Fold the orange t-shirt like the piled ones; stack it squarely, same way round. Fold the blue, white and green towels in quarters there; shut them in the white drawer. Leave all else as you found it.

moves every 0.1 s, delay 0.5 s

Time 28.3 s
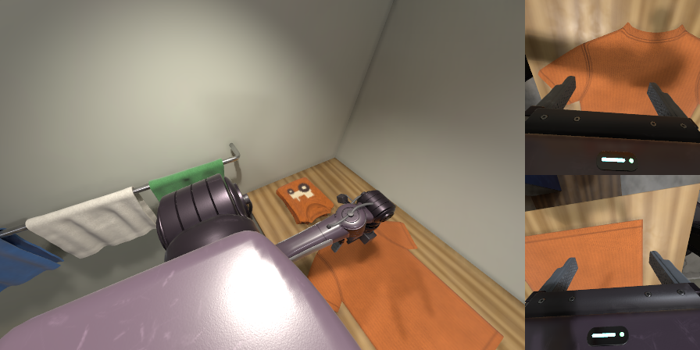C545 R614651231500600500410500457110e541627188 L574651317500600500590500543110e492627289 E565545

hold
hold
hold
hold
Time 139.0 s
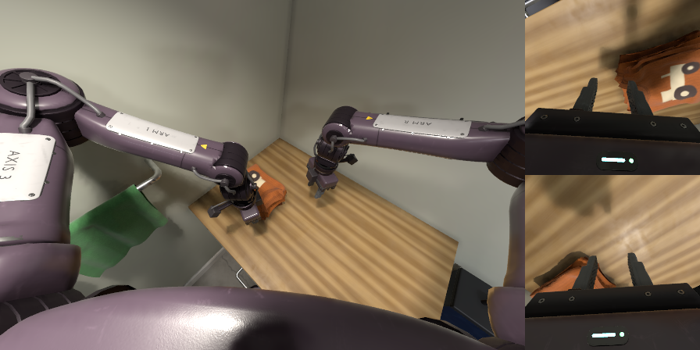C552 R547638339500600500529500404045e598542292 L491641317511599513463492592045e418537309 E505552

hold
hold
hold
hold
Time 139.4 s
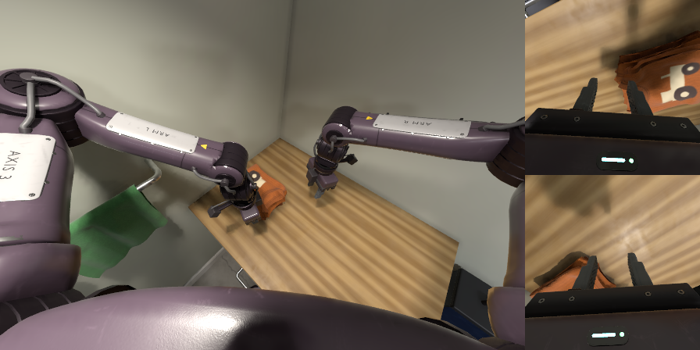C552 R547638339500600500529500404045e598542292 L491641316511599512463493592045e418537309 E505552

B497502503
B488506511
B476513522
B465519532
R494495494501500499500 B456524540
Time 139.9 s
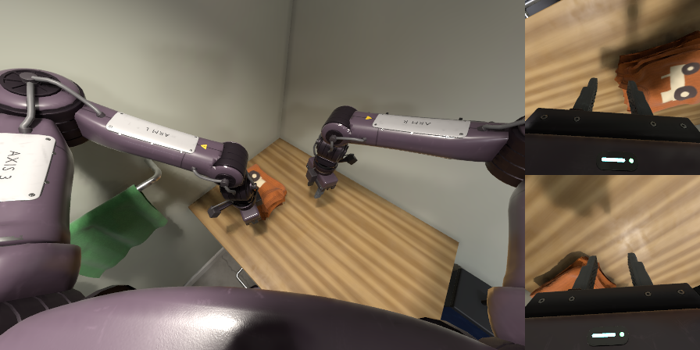C552 R547638339500600500529500404045e598542292 L491641316511599512463493592045e418537309 E505552

B450526546
B447527548
B450526545
B455523541
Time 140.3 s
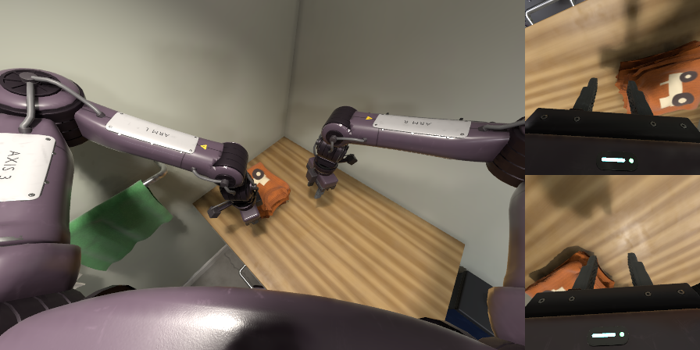C553 R546639338499600499529500404045e596542290 L490641315511599512463493593045e415537306 E505552

B463519534
B473514525
B485508514
B495504507
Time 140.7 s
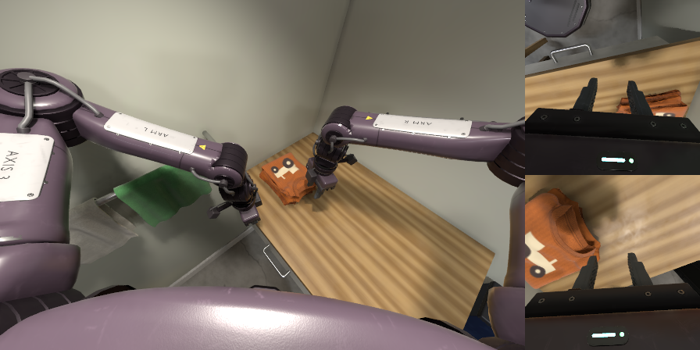C552 R547638338500600500529500404045e599542292 L491641316512598513463493592045e419537309 E505552

B499504511
B497508523
B493514537
B489519548
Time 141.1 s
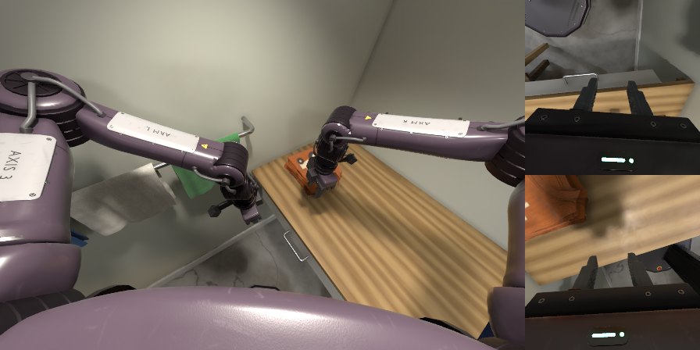C552 R548638340500600500529500404045e599542294 L492641317512598513463493592045e419538311 E505552

R493496495 B487523558
B486526565
B485527570
B484527573
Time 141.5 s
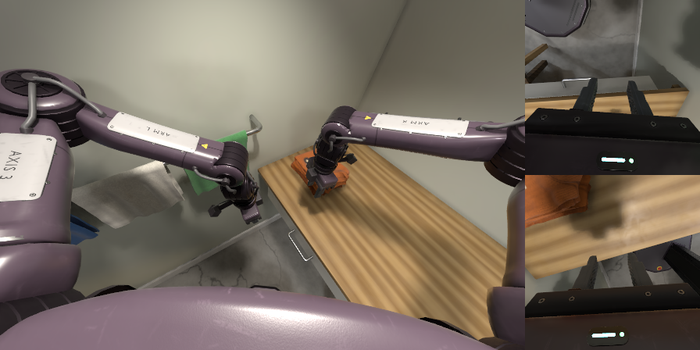C552 R546639339499600500529500404045e595542292 L490641316511599512463493592045e416537308 E505552

B484527573
B485526570
B486524565
B488522558
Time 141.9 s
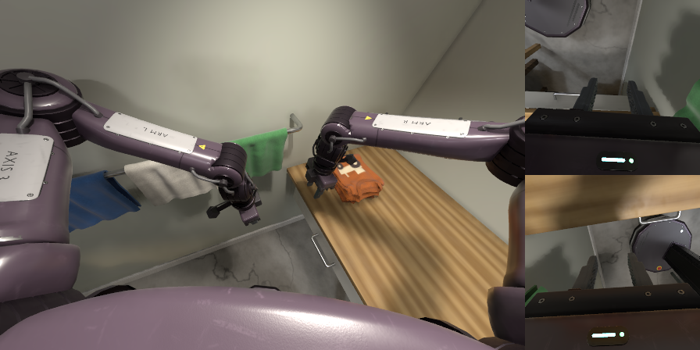C552 R546638339500600500529500404045e598542292 L491641316512599513463493592045e418537309 E505552

B490518548
L503499499500500500500 B493514537
L503499499 B495510525
B498505512
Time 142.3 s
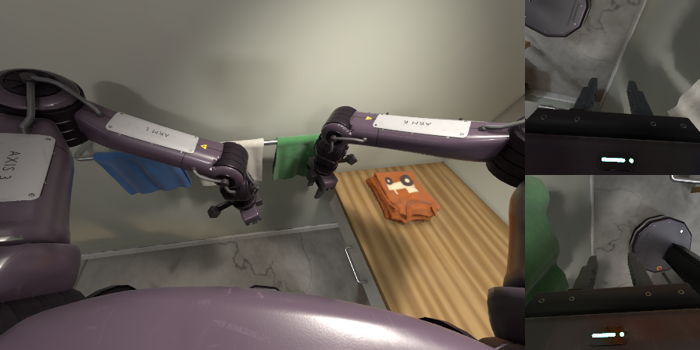C552 R547638338500600500529500404045e598542292 L491641316512599512463493592045e418537308 E505552

hold
L502500499
hold
hold
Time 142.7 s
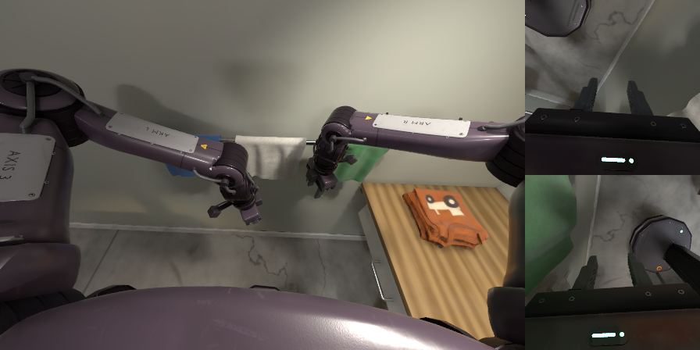C552 R547638339500600500529500404045e599542293 L492641316512598513463493592045e419537309 E505552

hold
hold
hold
hold
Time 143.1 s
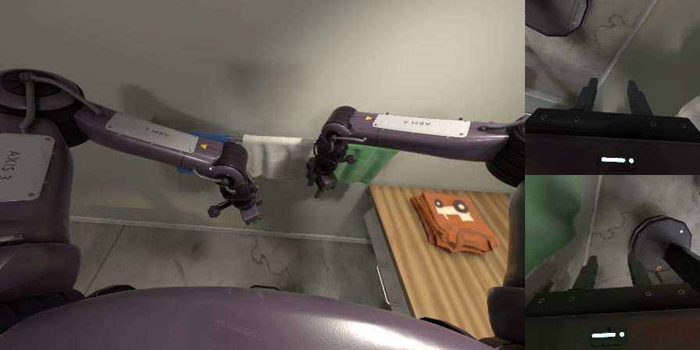C552 R547638339500600500529500404045e598542292 L491641316512599512463493592045e418537309 E505552

hold
E504489
E512467
E519448
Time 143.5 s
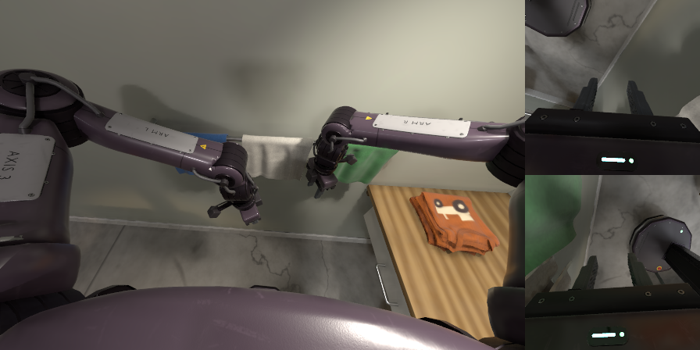C552 R547638339500600500529500404045e598542292 L491641316512599512463493592045e418537309 E505552

E519445
E513462
hold
hold
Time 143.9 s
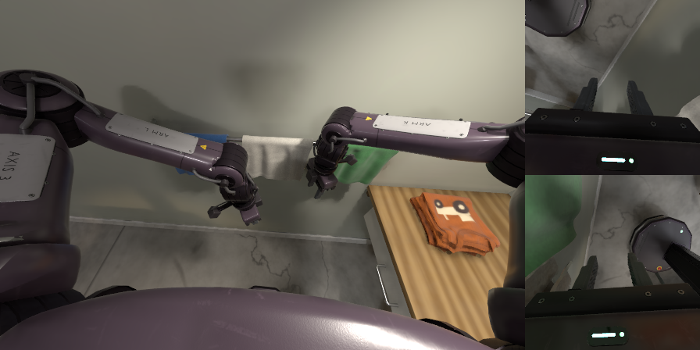C552 R547639339500600500528500404045e598542292 L491641316512599512463493593045e418538309 E505551

hold
hold
hold
hold
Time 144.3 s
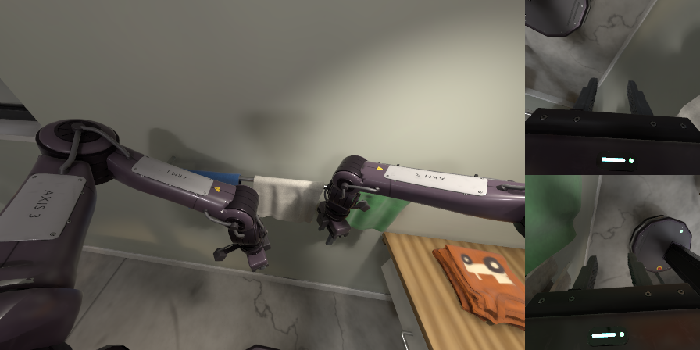C540 R555643332500600500521500402045e602546282 L498645314513599512470493595045e424542312 E509539

E503499
E517497
E543493
E575487
E606482
E630478
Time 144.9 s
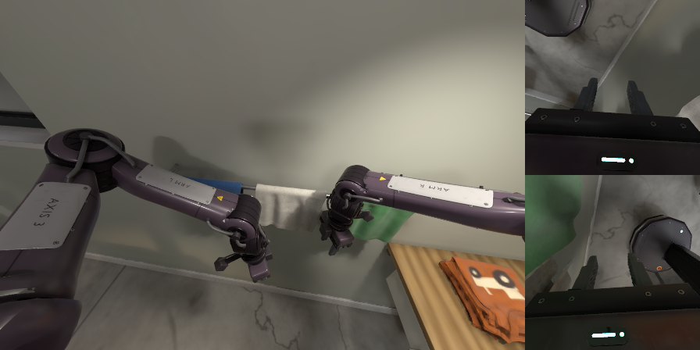C538 R556643331500600500520500402045e603547281 L498646314513599511471493595045e425542313 E510538

E645475
E651474
E646475
E630478
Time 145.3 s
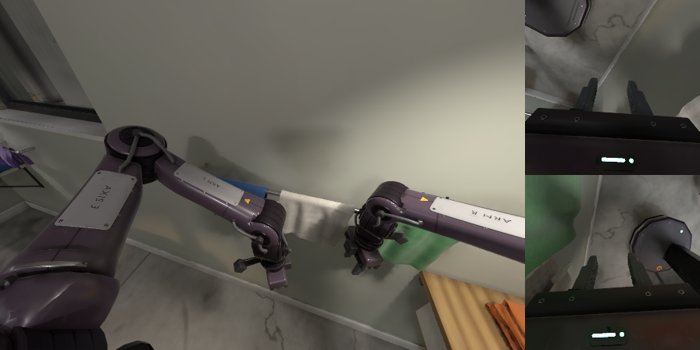C536 R576644317500600500499500400045e611548257 L516646312515599508492493599045e444543327 E522536

E605482
E573487
hold
hold
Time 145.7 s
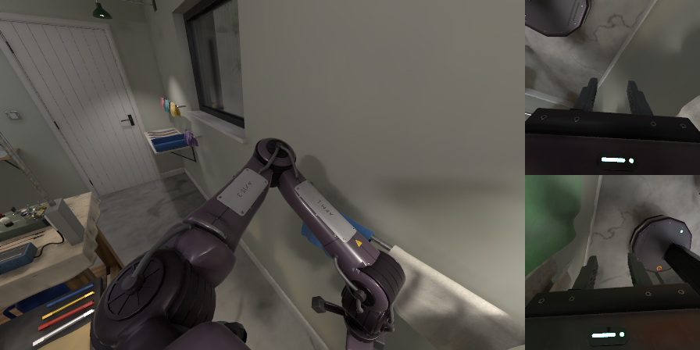C530 R614646254500600500440500420045e607550185 L562649285517599498552493585045e513545340 E558530

hold
hold
hold
hold
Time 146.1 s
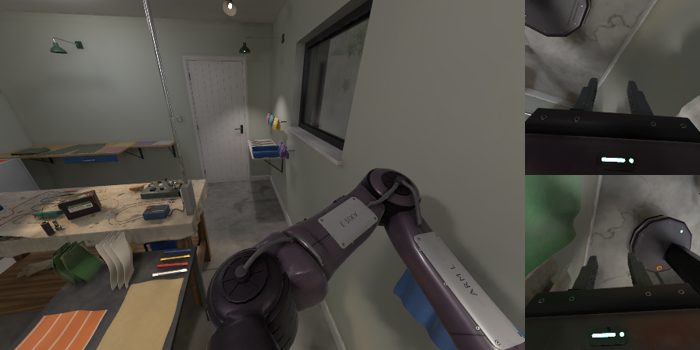C525 R614648200500600500411500455045e577552142 L581651251514599491584493553045e561547322 E585525

hold
E497501
E486502
E467504
E444507
E420510
E398513
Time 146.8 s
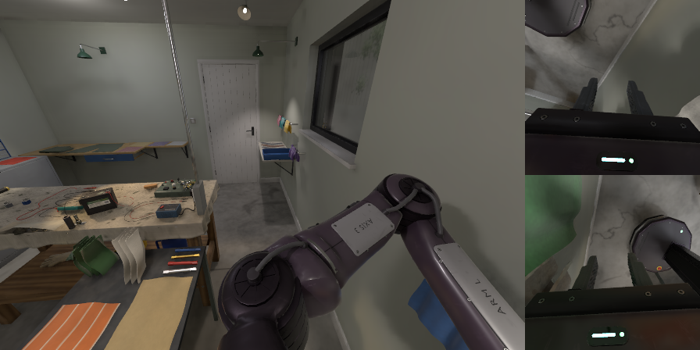C525 R613648198500600500410500456045e575552140 L582651250514599490585493551045e563547321 E586525

E377516
E359518
E344520
E333522
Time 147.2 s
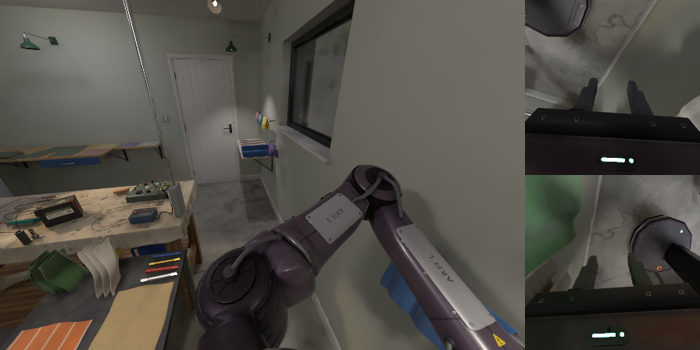C527 R617648222500600500421500439045e592551158 L575650266516599493573493568045e542547332 E574526

E326523
E322523
E322523
E326522
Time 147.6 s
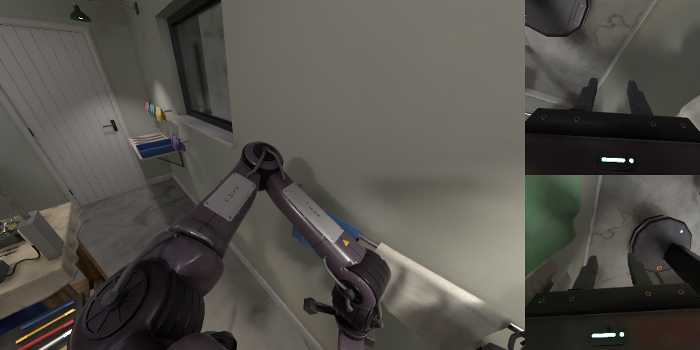C530 R605646280500600500460500408045e614550211 L547649298517599502531493595045e486545340 E545530

E334521
E345520
E360518
E378516
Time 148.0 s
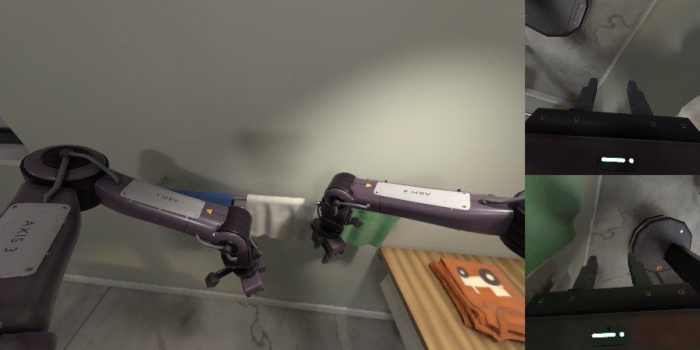C536 R539644339500600500536500407045e593548296 L485646312511599513456493590045e412543299 E501536

E399513
E423510
E447507
hold
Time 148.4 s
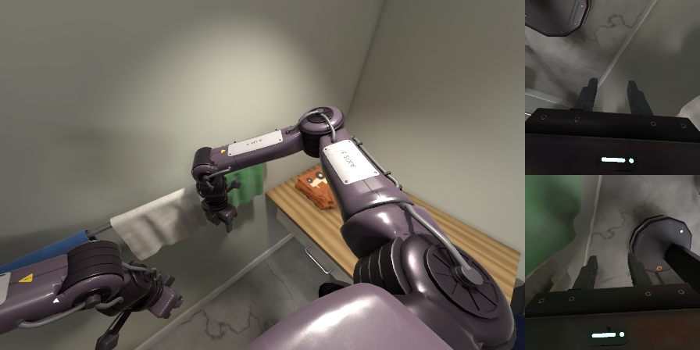C542 R455642338500600500589500454045e524546342 L433645282499599517408493537045e387541224 E459541

hold
hold
hold
hold
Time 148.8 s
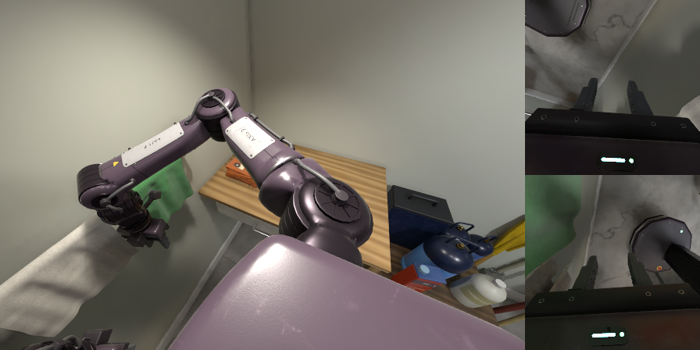C545 R414641309500600500600500496045e474545342 L417643249492599515400493495045e400540177 E434545

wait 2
R507488493501503504500 L500488497499504503500
R514476486501507508500 L499475495498507507503
R519468481502509510500e516480509 L500466494498510510500
R522464479502510512503e515475505 L500461494497512511500
R523460477502511513500e514476503 L498458493496512511500
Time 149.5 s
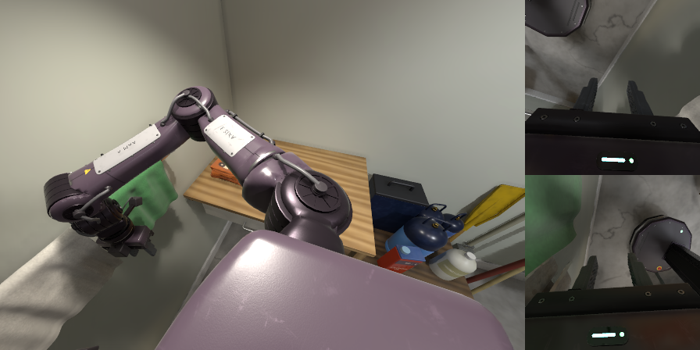C545 R409641303500600500600500503045e467544340 L416643243491599515401493488045e404540170 E430545

R523460476502511513504e510469496 L498457493496513512504
R522461476502511512500e507459488 L498458494497513512500
R521463478502511512500e505458483 L497460494497512511500e515474492
R519467481502510510500e504463481 L498465494497510509500e517472493
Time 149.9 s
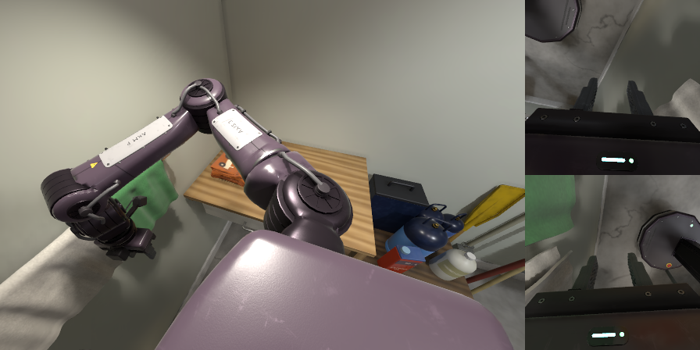C545 R414632298490599502599510494045e472540344 L416634242483598514401484498045e406533169 E430545

R516474485501508508500e505467480 L499472495497508507500e518473495
R509485492e504479487 L500485497498505504500e511484497
R503495498500501501500
L500500501
